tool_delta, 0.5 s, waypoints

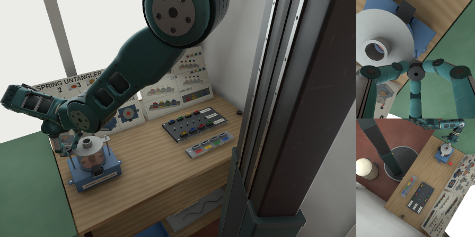R -387 593 616, 1 100 1, -81 1 -58, 26, tips 0 -20 152, 19 11 152, -18 11 152. Base. Camera 759, 0 60 80, 100 0 0

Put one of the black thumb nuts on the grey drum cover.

R501501500499500404505t500498500i501501500m498501500 B500500500
